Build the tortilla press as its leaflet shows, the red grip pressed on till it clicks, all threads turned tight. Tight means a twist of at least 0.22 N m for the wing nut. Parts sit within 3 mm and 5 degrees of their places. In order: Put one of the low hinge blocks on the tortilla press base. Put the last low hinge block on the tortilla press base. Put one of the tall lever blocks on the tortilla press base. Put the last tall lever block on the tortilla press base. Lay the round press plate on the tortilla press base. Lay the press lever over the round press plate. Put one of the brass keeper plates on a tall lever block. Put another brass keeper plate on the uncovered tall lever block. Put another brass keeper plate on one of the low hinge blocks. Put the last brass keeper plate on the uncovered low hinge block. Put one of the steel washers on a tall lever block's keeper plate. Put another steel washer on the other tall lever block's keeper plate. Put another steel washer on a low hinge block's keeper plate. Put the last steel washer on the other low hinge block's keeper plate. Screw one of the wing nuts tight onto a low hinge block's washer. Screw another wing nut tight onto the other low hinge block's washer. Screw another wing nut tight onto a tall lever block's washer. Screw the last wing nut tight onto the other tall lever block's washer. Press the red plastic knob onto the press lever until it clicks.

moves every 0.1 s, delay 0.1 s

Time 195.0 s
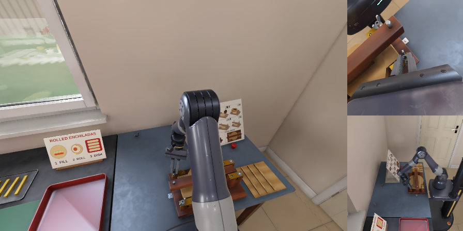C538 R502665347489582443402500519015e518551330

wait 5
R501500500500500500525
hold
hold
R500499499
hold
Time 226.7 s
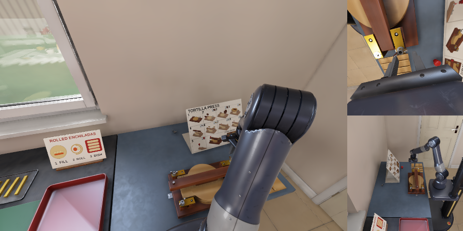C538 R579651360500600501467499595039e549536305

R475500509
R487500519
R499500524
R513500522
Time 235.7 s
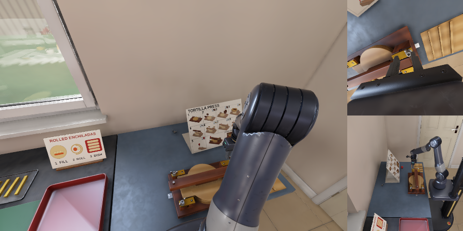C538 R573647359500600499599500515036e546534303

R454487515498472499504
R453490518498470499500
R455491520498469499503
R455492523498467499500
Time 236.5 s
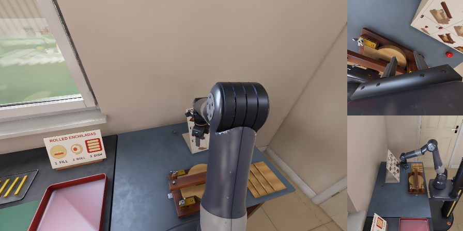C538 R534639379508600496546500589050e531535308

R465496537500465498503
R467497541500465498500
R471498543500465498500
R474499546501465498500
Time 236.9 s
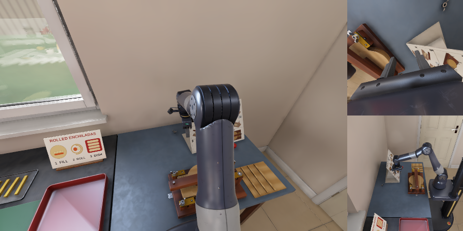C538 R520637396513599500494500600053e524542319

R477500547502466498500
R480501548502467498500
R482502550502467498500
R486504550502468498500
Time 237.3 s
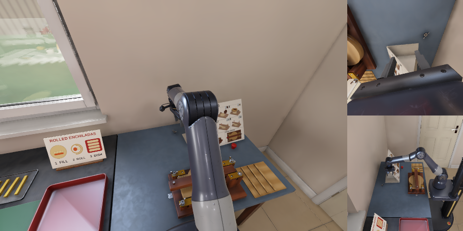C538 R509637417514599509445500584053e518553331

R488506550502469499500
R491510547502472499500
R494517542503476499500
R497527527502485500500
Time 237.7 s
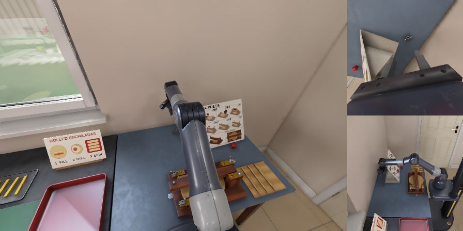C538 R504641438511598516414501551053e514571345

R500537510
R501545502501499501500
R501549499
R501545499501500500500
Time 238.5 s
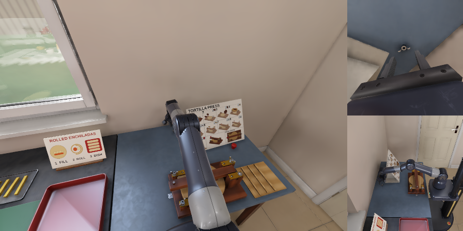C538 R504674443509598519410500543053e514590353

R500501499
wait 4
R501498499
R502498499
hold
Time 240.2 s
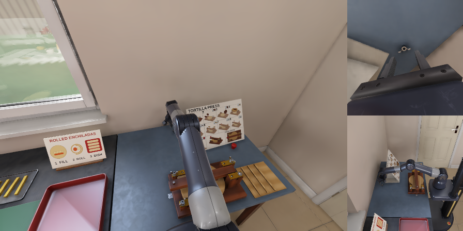C538 R504675443509598519410500543053e514590354

R501520499
R500519499
R500515499
R500509499
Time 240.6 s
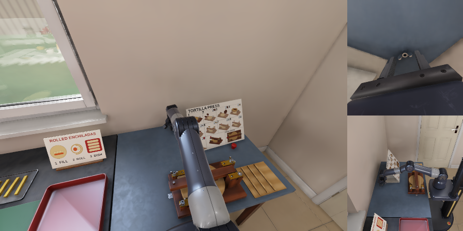C538 R504683443509598519410500543053e513595355

hold
hold
R501499499500500500475
hold
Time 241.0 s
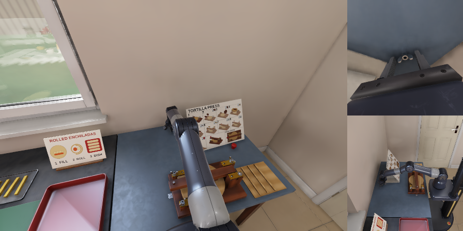C538 R504685443509598519410500543053e513596355

hold
hold
hold
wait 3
R500487500
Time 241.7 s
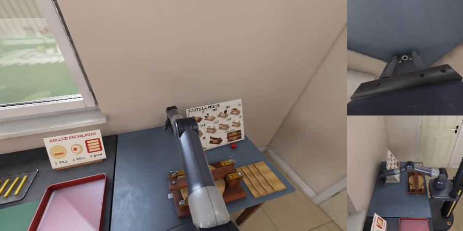C538 R504685443509598519410500543039e513596355

R500474500
R500460499
R501452499
R500447500
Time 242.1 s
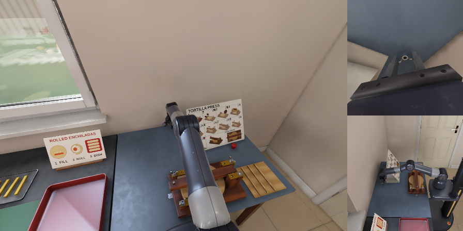C538 R504675443509598519410500543039e514590354

R501448499
R501448494
R502450486
R504456474
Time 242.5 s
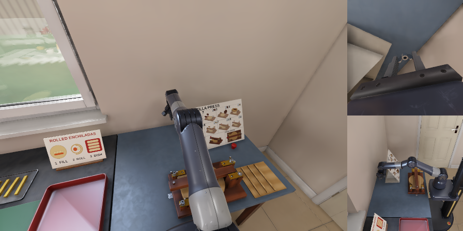C538 R504655443509598519410500543039e514579350

R506465463500501500500
R509473456
R511480452499501500500
R514487450
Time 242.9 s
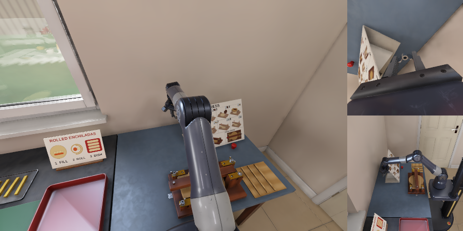C538 R506637428509598519410500544039e517558336

R516492449499501500500
R518495450
R521498450500501500500
R523500451500502500500
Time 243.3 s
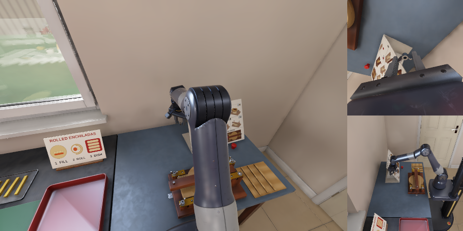C538 R513633406509598519411500545039e521542319

R525502453
R528504455
R531506456499501500500
R533507458
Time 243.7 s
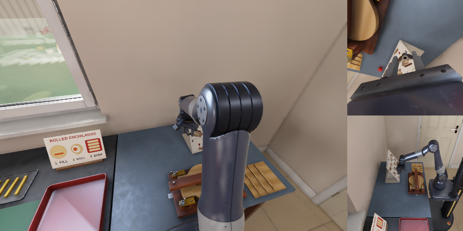C538 R523634386509598519411499546039e526533303

R534508460499502499500
R536508462
R538509465500501500500
R540510467500501500500
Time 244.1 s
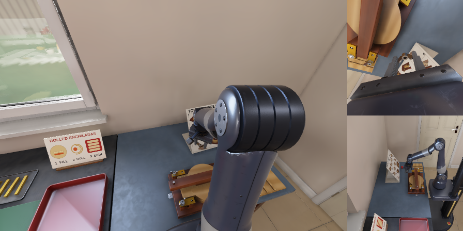C538 R536637370510598518412500548039e531529291

R542511468
R543512471500501499500
R543512474500502499500
R544512475
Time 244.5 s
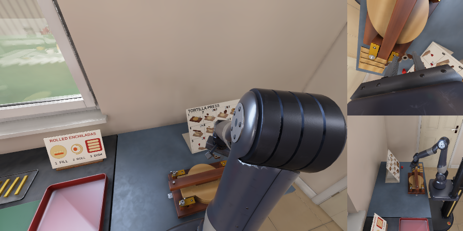C538 R556643354510598518413499549039e534528285

R545512477
R542512481
R536510485500501499500
R525507491
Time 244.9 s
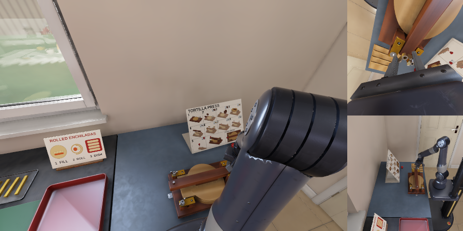C538 R575649344510598518414499550039e540528286

R514503495
R507501498
hold
hold
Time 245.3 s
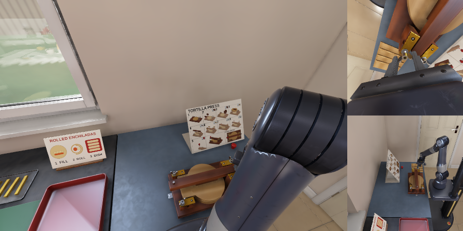C538 R582651341511598518414500551039e543529287

hold
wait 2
R499501501
hold
hold
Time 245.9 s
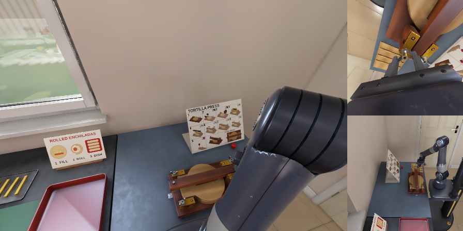C538 R583651341511598518414500551039e544529287

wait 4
R500500500
R499502500499501501500
R499504500
R500505500500500500500
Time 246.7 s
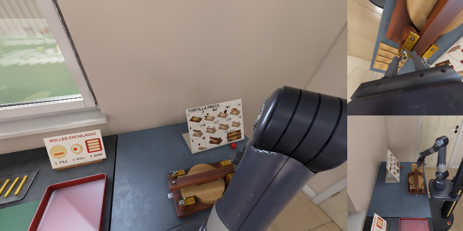C538 R582652341510598517414500552039e544529288

R500504499
R500503499500502500500
R500501500500516500500
R500501500500530500500
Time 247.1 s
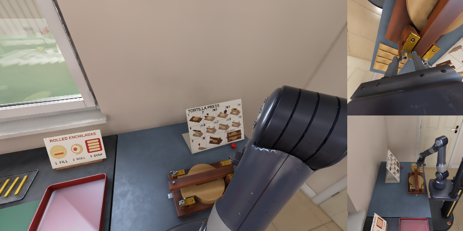C538 R582653341511598517416500555039e545530289

R499502500500536500500
R499502500500537500500
R499502500500537500500
R499502500500537501500
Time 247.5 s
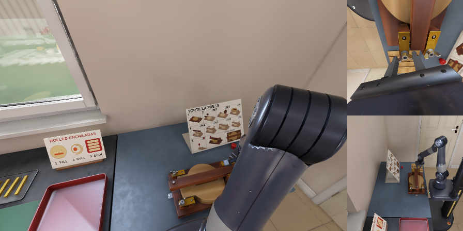C538 R582653341519598509456500590039e544530291

R499502500500538501500
R499502500500538500500
R499502500500538500500
R498502500500538501500
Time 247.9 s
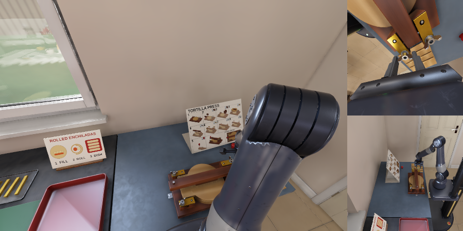C538 R583653341521598498512500599039e544531294

R498502500500537501500
R498502500500538500500
R498502501500538500500
R498502501500538501500
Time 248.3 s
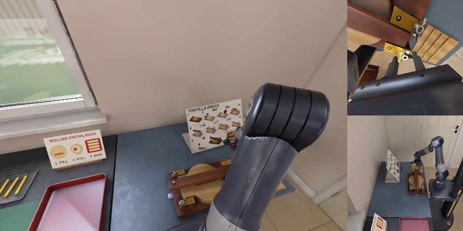C538 R582653341517598488558500582039e546533298

R499502501500538501500
R499502501500535500500
R499502501500522500500
hold
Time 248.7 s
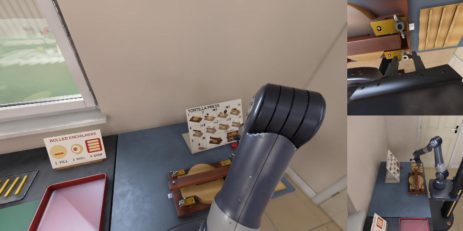C538 R582653340509598481592500540039e549534302

hold
R500500500500500500500
hold
hold
hold
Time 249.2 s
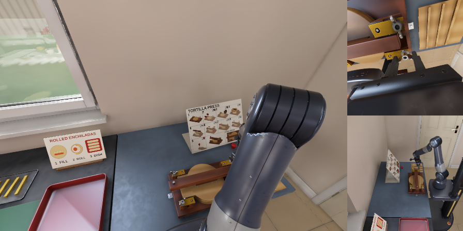C538 R582653340507598480594500533039e549535302

R500500500500500500513
hold
hold
hold
R500499500
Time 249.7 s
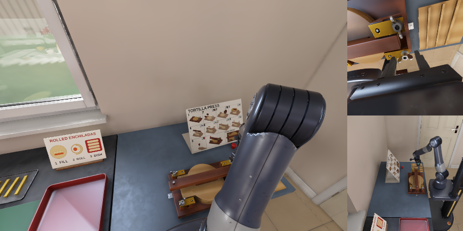C538 R582653340507598480594500533052e549535302

R499493500
R499485501
R500485501501496501500
R500490501502490501497
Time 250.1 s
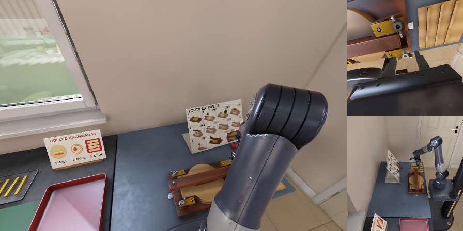C538 R582650340507598480594500533052e548534300

R501496500503478502500
R501499500504465503500
R501500500504458503500
R500500501504456504500
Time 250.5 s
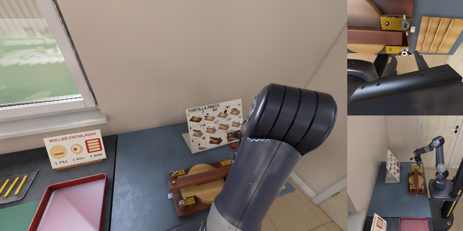C538 R582647341509599486583500556049e546532296

R500500501503455505500
R500499500503455506496
R499500499501455506500
R499500499500457506500
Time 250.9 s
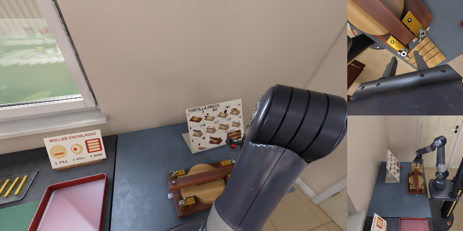C538 R582647341507600499521500598045e545531292

R499501500500465505500
R499502499500477503495
R499505499499488501500
R500507499
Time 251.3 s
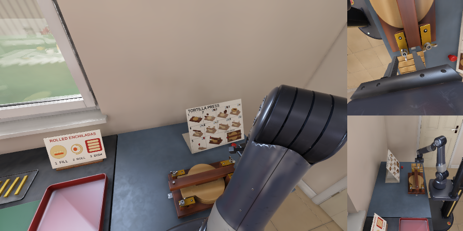C538 R582648341500600500470500596040e546531292

R500506500
hold
hold
hold
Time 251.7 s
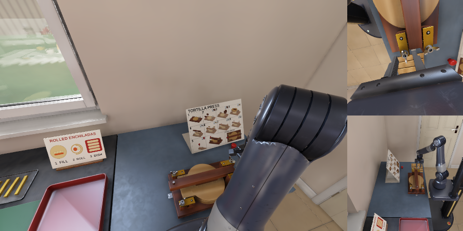C538 R582650341500600500467500595040e548532294

R501501498
R502501497
R508501499
R514500501
R518500495
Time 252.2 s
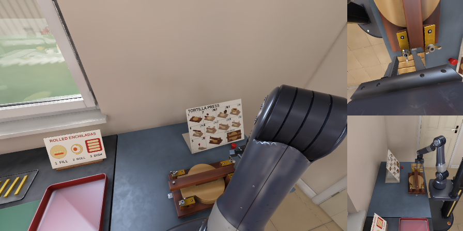C538 R584650340500600500468500595040e549532294

R518500487
R509500479
R497500477
R484499479
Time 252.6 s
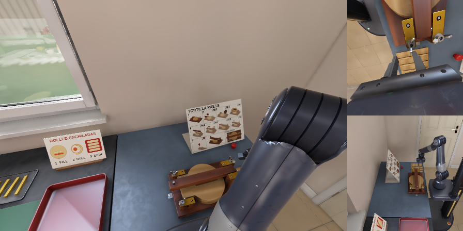C538 R590651335500600500468500595040e551532292

R474499486
R472500499
R477500511500499501500
R489500520
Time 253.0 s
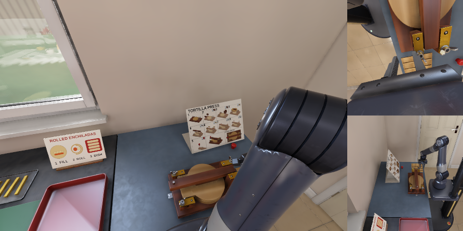C538 R581651331500600500468500595039e545530288

R501500524
R516500521
R527500514
R528500501
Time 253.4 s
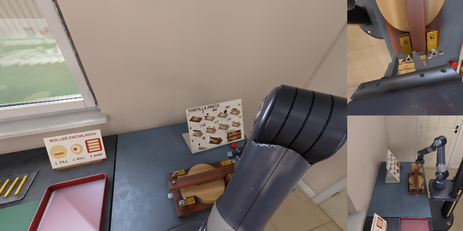C538 R581651339499600499467500594040e547531293

R522500488
R510500479
R498500476
R484500479
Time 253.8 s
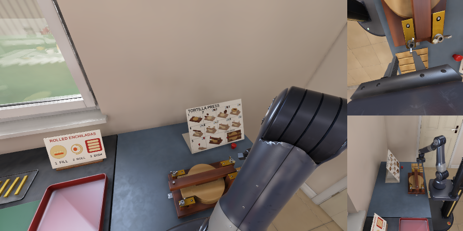C538 R590651336499600500467500594040e551532292

R474500486
R472500499
R477500511
R489500520
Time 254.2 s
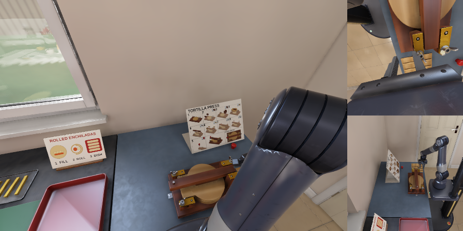C538 R582651330500600500467500594040e545530288

R501500524
R516500522
R527500514
R528500500
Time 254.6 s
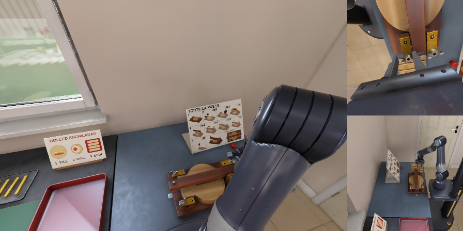C538 R581651339500600500467500594040e548531293

R522500488
R510500479
R498500476
R484500479
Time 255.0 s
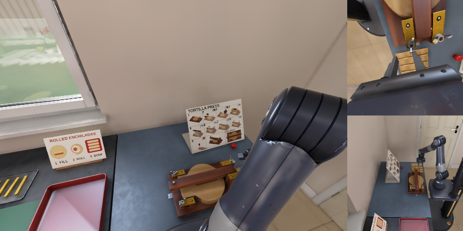C538 R590651336499600500467500594040e551532292

R473499486
R472499499
R477500511
R489501520
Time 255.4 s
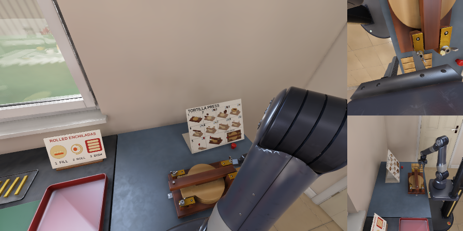C538 R581651331500600500467500594040e546530288

R500501524
R516500521
R527500514
R528500501
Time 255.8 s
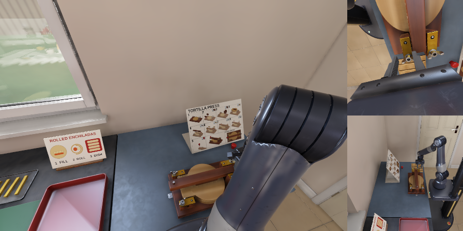C538 R580651338500600499467500594039e548531293

R521500488
R510500479
R498500476
R484499478
